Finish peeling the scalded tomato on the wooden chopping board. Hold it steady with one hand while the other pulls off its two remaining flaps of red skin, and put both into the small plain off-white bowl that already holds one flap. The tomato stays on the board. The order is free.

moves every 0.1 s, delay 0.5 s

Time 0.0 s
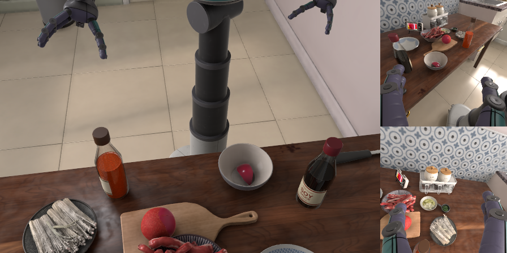C547 R450583377493537407406467494083t500450596i508549597m492549597e494531424 L573616449442539429423502564083t500550596i508451597m492451597e610571526

hold
R502501499501499501500t500504500i500496500m500496500 L499500499501499501500t500496500i500504500m500504500
R505504498502497501500t500507500i500493500m500493500e504504493 L498501498502498502500t500493500i500507500m500507500
R509508497503494503500t500510500i500490500m500490500e506506490 L496502496503495503500t500490500i500510500m500510500
R515513495506491504500t500510500i500490500m500490500 L493504493505492505500t500490500i500510500m500510500
R520518493508488505500t500509500i500490500m500490500 L490504490507490507500t500491500i500511500m500511500
R523520491508486507500t500507500i500489500m500489500 L489505489509488508500t500493500i500511500m500511500
R524521491509486507500t500506500i500489500m500489500 L489506488509487509500t500494500i500511500m500511500
R524521491510486507500t500505500i500491500m500491500 L489506488509487509500t500495500i500511500m500511500
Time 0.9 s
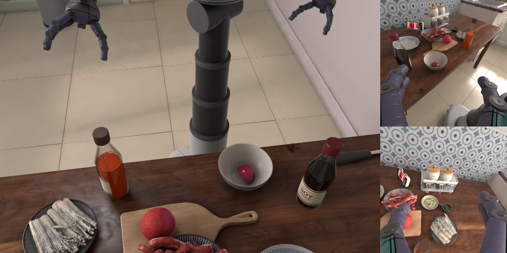C547 R452585376495539408406466490076t500456596i508543597m492543597e495531423 L572616449443540428422499562077t500545596i508456597m492456597e611571526

R525521491510485507500t500506500i500496500m500496500 L489506488509487509500t500494500i500505500m500505500
R525521491509485507500t500507500i500497500m500497500 L488506488509487509500t500493500i500505500m500505500
R525522491509485507500t500502500i500495499m500495499 L488505488509487509500t500492500i500504500m500504500
R525521490509485507500t500517496i500483496m500483496 L489505488509487508500t500498499i500505499m500505499
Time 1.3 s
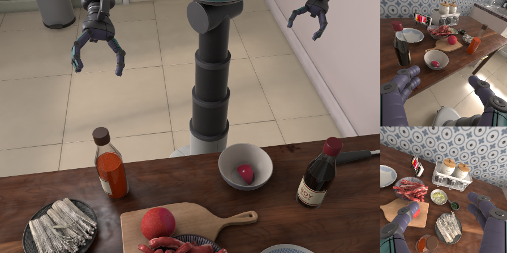C547 R461593373508549413414460469053t500466597i508531597m492531597e498534418 L568619444450542424414484548054t500534596i508469597m492469597e612575522

R525521490509486507500t500501500i500500499m500500499e517516492 L489506488509487508500t500482495i500516496m500516496
R524521491509486507500t500499500i500505501m500505501e517517493 L488506488509486509500t500497500i500501500m500501500
R525521491510485507500t500495501e515516494 L488506488510486509500i500496501m500496501
R525521491510485507500 L489506488510487509500
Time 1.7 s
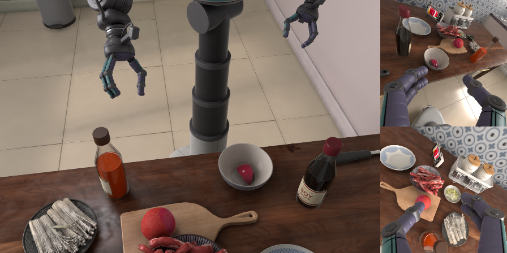C547 R472603369520563425428457445040t500473597i508524597m492524597e504539414 L563621439459547421410466526038t500527597i508477597m492477597e614584515

R525521491509485507500i500501500m500501500 L489505488509487509500
R525521490509486507500 L489505488509487508500
R525521490509486507500 L488506487509487508500
R525521491509485507500 L488506487509487509500
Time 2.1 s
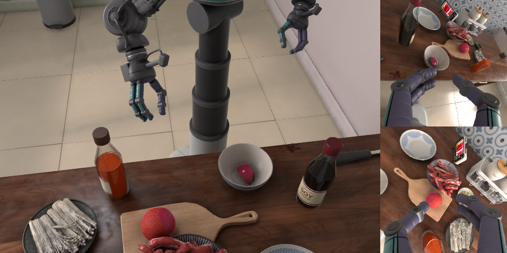C547 R484613365528575440447460425033t500477596i508521597m492521597e511546411 L559624433469553421413452502021t500517595i508485596m492485596e613591505

R525521491509485507500 L489506488509487509500
R525522491510486507500 L489505488509487509500
R526522490510486507500 L489505488509487509500
R526521490509485507500 L489505487509487509500
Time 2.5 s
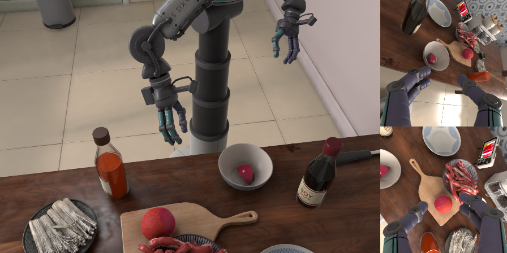C547 R495622361530586459470467410036t500476596i508523597m492523597e517553409 L554627428477561424422442477030t500521596i508480597m492480597e610594493

R524520491508486506500 L488506488509487508500
R521518492508488505500 L488506488509487508500
R516514494506491504500 L489505487509487509500
R511509496504493503500 L489505487509487509500
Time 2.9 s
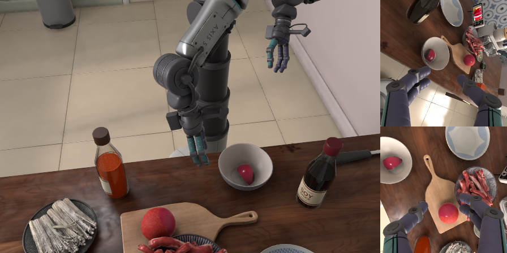C547 R506632357527594479494479402036t500476596i508523597m492523597e521562406 L549630422483568429438437454030t500521596i508480597m492480597e605598482

R506504498502496502500 L490506489509488508500
L491505490508490507500
L493503493506492506500
L495502495503494504500
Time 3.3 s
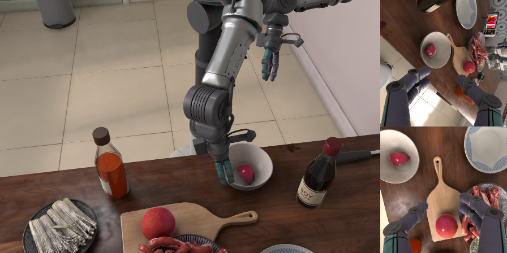C547 R516641354521598496515492401036t500476596i508523597m492523597e522573403 L544632416487576436457437435030t500521596i508480597m492480597e598601474

L497501497501497502500
hold
hold
hold
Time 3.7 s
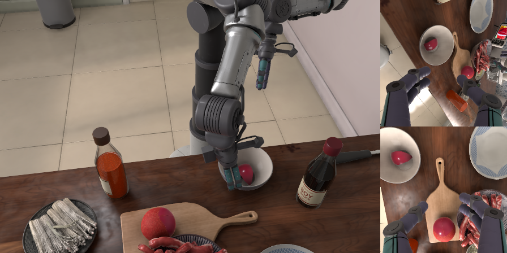C547 R518643353519598499520495402036t500476596i508523597m492523597e522577402 L540635412488582444477443421030t500521596i508480597m492480597e591603468

R500502501 L500501501
R500507501e501508500 L500507501e499509501
R500513500e501515500 L500514500e499516500
R500519500e500520500 L500519500e500520500
R500524500e499523499 L500524500e500523500
R500525500e499524499 L500525500e499524501
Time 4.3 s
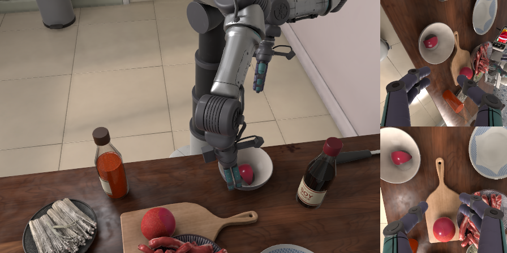C547 R518643353519598499520495402036t500476596i508523597m492523597e522576402 L539635410488583445482444419030t500521596i508480597m492480597e589603467

R500520500e500520500 L500520500e500520500
R500519500e500520500 L500519501e500519500
R500519501e500519500 L500519501e500519500
R500518501e500519500 L500518500e500519500
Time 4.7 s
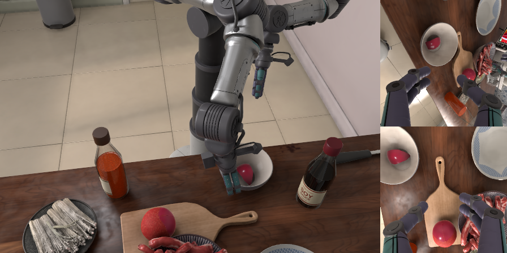C547 R518649353519598499520495402036t500476596i508523597m492523597e522582402 L539641411488583445482444419030t500521596i508480597m492480597e589609467

R500518500e500519500 L500518500e500519499
R500521500e500521500 L500521500e500521500
R500520500e500521500 L500521500e499521500
R500519500e500519500 L500519500e500519500
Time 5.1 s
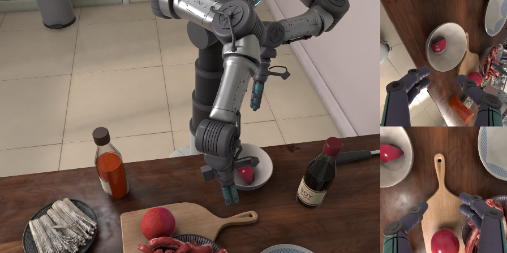C547 R519659353519598499520495402036t500476596i508523597m492523597e522592402 L539651411488583445482444419030t500521596i508480597m492480597e589619467

R500518500e500519500 L500518501e500519499
R499515500e500517501 L500515501e500518499
R499509501e501512501 L500509500e500513499
hold
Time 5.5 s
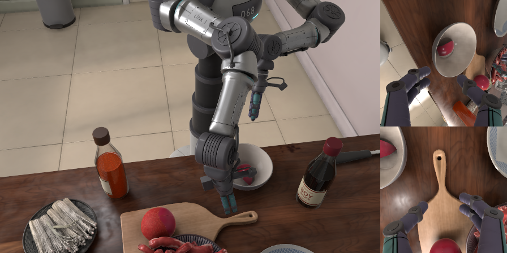C547 R519668353519598499520495402036t500476596i508523597m492523597e522601402 L539660411488583445482444419030t500521596i508480597m492480597e589628467

hold
R500500500
hold
hold
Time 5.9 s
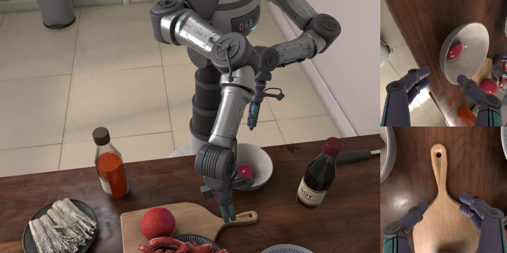C547 R518676353519598499520495402036t500476596i508523597m492523597e522609402 L539668411488583445482444419030t500521596i508480597m492480597e589636467

R501506500 L499505497
R502513500 L498511493
R504519500 L496517489
R504523501 L496521487
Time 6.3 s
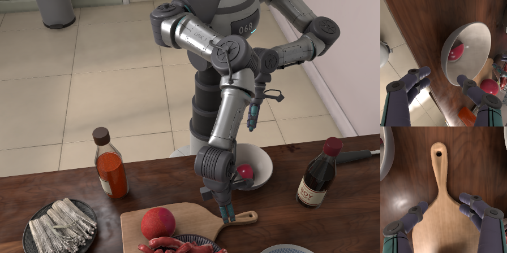C547 R518676353519598499520495402036t500476596i508523597m492523597e522610403 L539669411488583445482444419030t500521596i508480597m492480597e589638467

R504522500 L497519488
R503517500 L498515491
R502511500 L498510494
R501506500 L499505497
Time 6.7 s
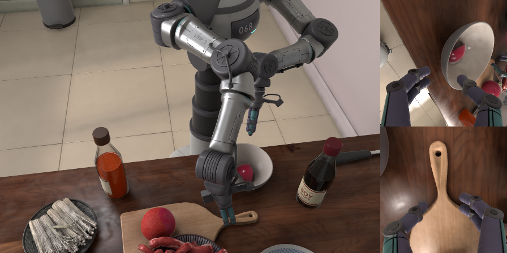C547 R519680353519598499520495402036t500476596i508523597m492523597e522612402 L538672408488583445482444419030t500521596i508480597m492480597e588639466

L500502499
R500501501
R500500501
Rt500502500i500498500m500498500 Lt500498500i500502500m500502500
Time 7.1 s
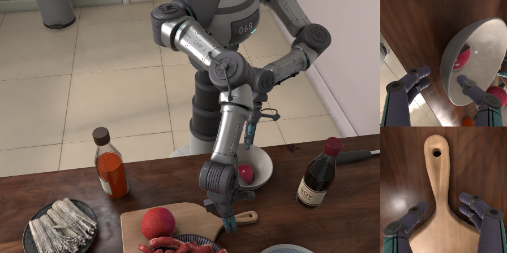C547 R521689353519598499520495402036t500476596i508523597m492523597e522619401 L537680404488583445482444419030t500521596i508480597m492480597e584642465

Rt500505500i500495500m500495500 Lt500495500i500505500m500505500
Rt500505500i500495500m500495500 Lt500495500i500505500m500505500
Rt500506500i500495500m500495500 Lt500494500i500505500m500505500
Rt500506500i500495500m500495500 Lt500494500i500505500m500505500
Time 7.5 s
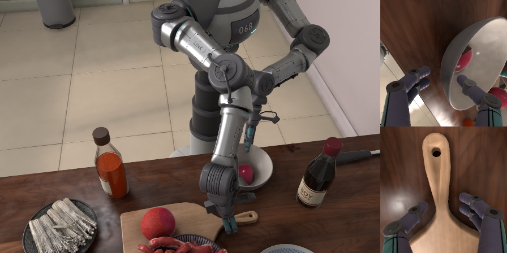C547 R521690353519598499520495402036t500476596i508523597m492523597e521620401 L537681403488583445482444419030t500521596i508480597m492480597e583642465

Rt500506500i500495500m500495500 Lt500494500i500506500m500506500
Rt500500499i500495500m500495500 Lt500494500i500506500m500506500
Ri500497500m500495500 Lt500494500i500506500m500506500
Rt500501499i500499499m500498499 Lt500494500i500506500m500506500
Rt500513496i500493497m500494497 L499500500t500500499i500506500m500506500
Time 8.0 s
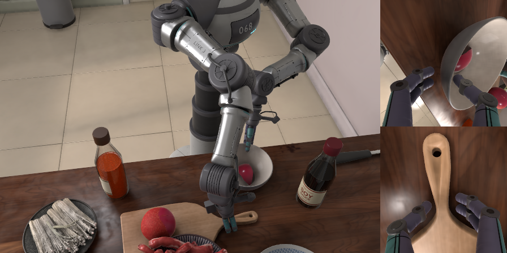C547 R521690353519598499520495402026t500481596i508518597m492518597e521620401 L537681403488583445482444419020t500516596i508484597m492484597e583642465

Rt500522491i500487495m500488495 Lt500493497i500504498m500504498
Rt500526486i500482492m500483492 Lt500483491i500510495m500510495
Rt500524487i500481492m500482492 Lt500475484i500515491m500514491
Lt500474482i500517490m500516491
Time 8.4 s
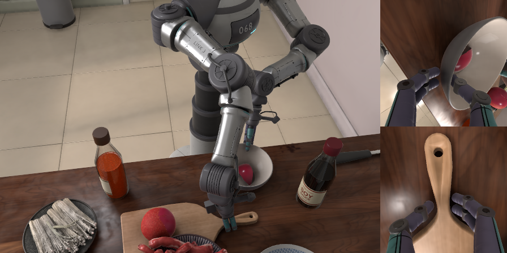C547 R521690353519598499520495402020t500482596i508515597m492514597e521620401 L537681403488583445482444419008t500510597i508491597m492491597e583642465

L500499500500500500500t500475483m500517490
R501499501 L501499501i500518490m500518490
R502499501 L502499501
R503499502 L503499501
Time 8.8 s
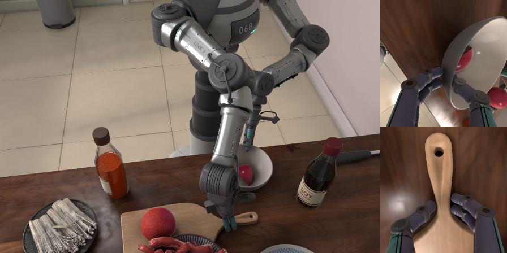C547 R521690353519598499520495402016t500486596i508514596m492513596e521620401 L537681403488583445482444419005t500510597i508494597m492494597e582642464

R503499503 L504498502
hold
R501499501
L500499500
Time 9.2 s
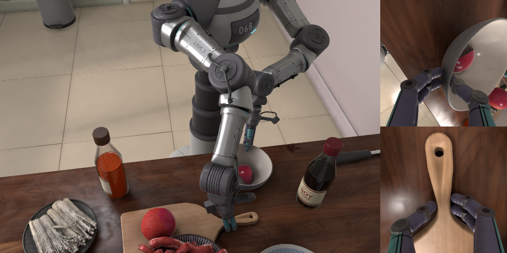C547 R521690353519598499520495402016t500486595i508514596m492513596e522620401 L537681403488583446482444419003t500507596i508493597m492493597e583642464

hold
hold
hold
hold
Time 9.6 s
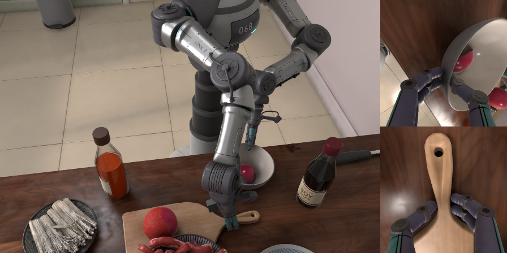C547 R522690354519598499520495402016t500486595i508514596m492513596e522620402 L538681403488583446482444419003t500507596i508493597m492493597e584642465

R499498501 L500498501
hold
hold
R500499500
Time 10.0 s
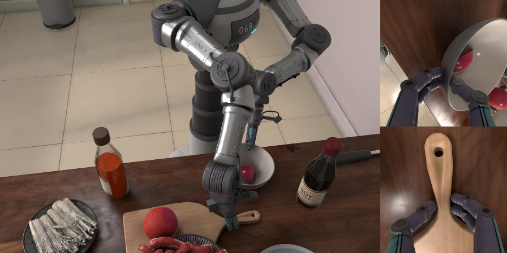C547 R522690354519598499520495402016t500486595i508514596m492513596e522620402 L538681403488583446482444419003t500507596i508493597m492493597e584642465

hold
R500499501 L501499501
R502499502 L502499501
R504499503 L505499502
R506499505500499500500 L508499504
R509499508 L512499505
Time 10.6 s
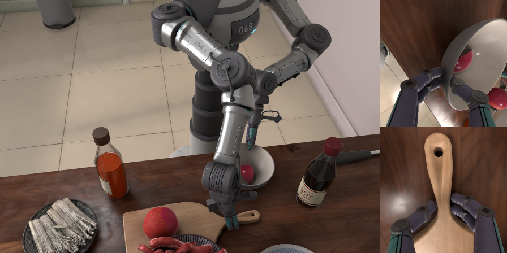C547 R522690354519598499520495402016t500486595i508514596m492513596e522619402 L538681403488583446482444419003t500508596i508493597m492493597e584642465

R512499510500498500500 L516499506
R514499510500498500500 L518499507
R514499511500498500500 L520499507
R514499512500498500500 L520499507
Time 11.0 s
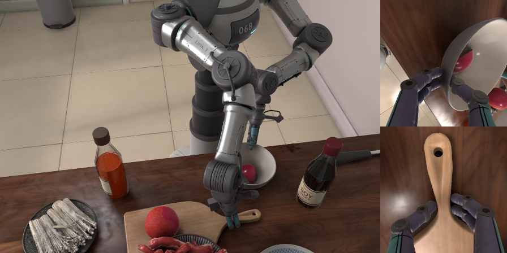C547 R523690355519598499520495402016t500486595i508514596m492513596e523619402 L540681404488583446482444419003t500508596i508493597m492493597e585642466

R515499512500498500500 L520498507
R515499512 L520499507e513501514
R514498512500499500500 L520499507
R514498511500498500500 L519499508
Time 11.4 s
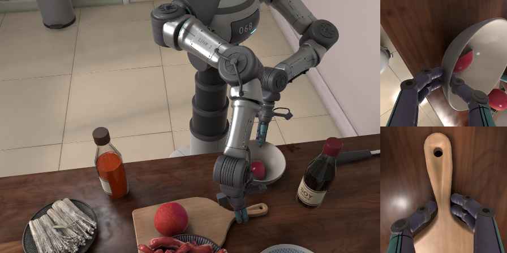C547 R529690359519598500523495403016t500486595i508514596m492513596e527618405 L547681407488583446482444419003t500507596i508493597m492493597e590641469

R514499511500498500500 L519499507t500479486
R512500510500498500500e504494506 L517500506
R510499508e501491502 L514500505
R507499505e500493501 L510500504
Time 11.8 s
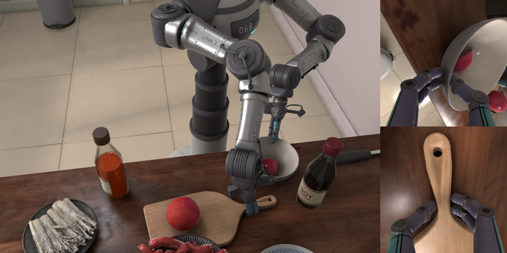C547 R535690364519598500526495403016t500486595i508514596m492513596e531617410 L556681410488583446482444419003t500507596i508493597m492493597e596641475

R505499504e501497502 L507500503
R503499502500499500500e500498501 Lt500478484i500514492
hold
L500500500
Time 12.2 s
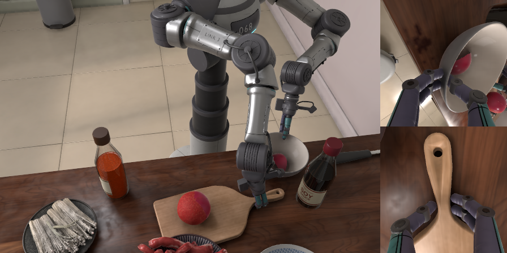C547 R541690369519598501529495404016t500486595i508514596m492513596e534616414 L564680412488583445482444419000t500505596i508496595m492496596e601639480

hold
hold
hold
hold
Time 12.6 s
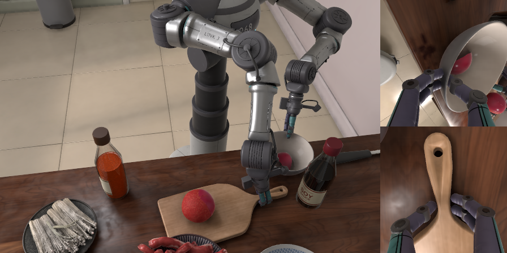C547 R543690370519598501530495405016t500486595i508514596m492513596e534614414 L566681413488583445482444419000t500505596i508497595m492496595e602639483

hold
hold
Rt500512495i500490496m500490496 Lt500488493i500507496m500508496
Rt500501500i500499500m500499500 Lt500501500i500501500m500501500
Rt500499500i500501500m500501500 Li500499500m500499500
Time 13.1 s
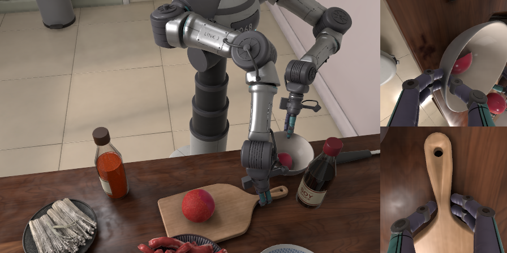C547 R543690370519598501530495405016t500486595i508514596m492513596e534614414 L566681413488583445482444419000t500505596i508497595m492496595e602639483

hold
Rt500500499i500501500m500501500 Lt500499499i500498500m500498500
Lt500500499i500498500m500498500
Rt500496500i500504500m500505500 Lt500504499i500495500m500495500
Rt500491500i500508500m500509500 Lt500509500i500491501m500491501
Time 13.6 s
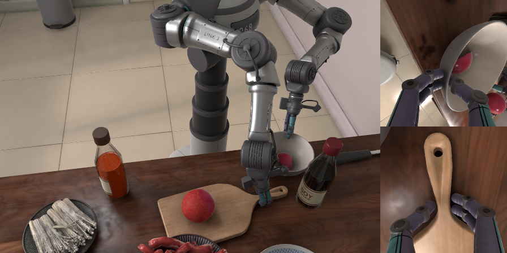C547 R543690370519598501530495405019t500484596i508515597m492514597e534614414 L566681413488583445482444419000t500508596i508496595m492496595e602639483

Rt500489501i500511500m500511500 L500500500t500512500i500488501m500487501
Rt500488500i500512500m500512500 Lt500511500i500486501m500484501
Rt500488500i500512500m500512500 Lt500509500i500488501m500488501
Rt500488500i500512500m500512500 Lt500505500m500493500
Rt500488500i500512500m500512500 Li500496500
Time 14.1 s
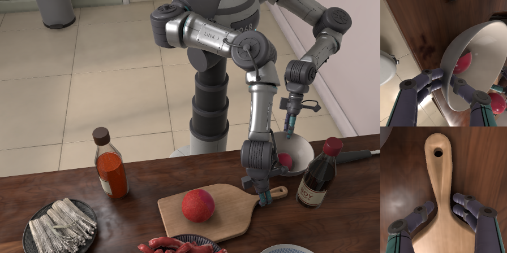C547 R543690370519598501530495405023t500483595i508517597m492516597e534614414 L566681413488583445482444419005t500510596i508494595m492493595e602639483

Rt500489500i500512500m500512500 Lm500499500
Rt500489500i500511500m500512500
Ri500508499
hold
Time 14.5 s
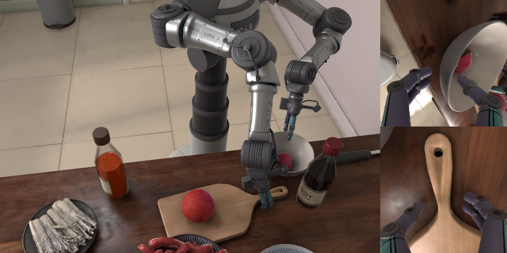C547 R543690370519598501530495405050t500469596i508530597m492530597e534614414 L566681413488583445482444419032t500523596i508480597m492478597e602639483

hold
hold
hold
R499498500 L500499501
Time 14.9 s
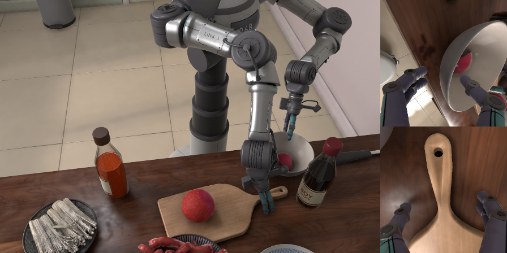C547 R543690370519598501530495405080t500454596i508545597m492545597e534614414 L566681413488583445482444419038t500525596i508476597m492476597e602639483

R499494500 L500496502
R498489500e497486499 L501492504
R496482500e496481498 L502487507
R491477499500500498500 L501484508
R486474498500500497500 L498483507499501500500
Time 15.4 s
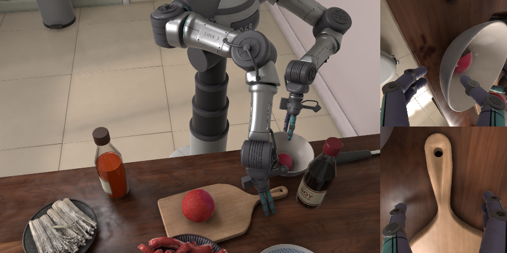C547 R543689370519598501530495405083t500450596i508549597m492549597e534614414 L566681413488583445482444419038t500525596i508476597m492476597e602639483

R481473497500500495500 L494485503497502501500t500504500i500496500m500497500
R475474495500500494500 L490489498495503502500t500507500i500493500m500493500
R471477493500499492500 L485492493493504503500t500510500i500490500m500490500
R469479492500499491500 L480495489491505504500t500511500i500489500m500489500
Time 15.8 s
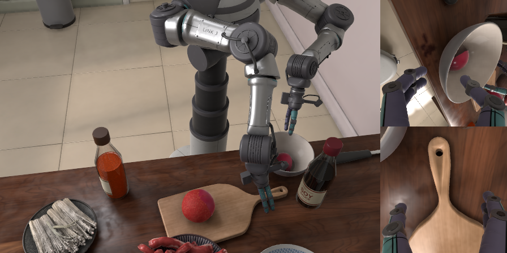C547 R541683370519598501530495405083t500450596i508549597m492549597e533608414 L567676415488583445482444419038t500525596i508476597m492476597e604637484

R466483492500500492500 L478497486490505503500t500510500i500490500m500490500
R464488492500500492500 L478498486490505503500m500493500
R463492491500499491500 L478498486490506504500e489513492
R462496491500499491500 L478498486491506504500e489513492
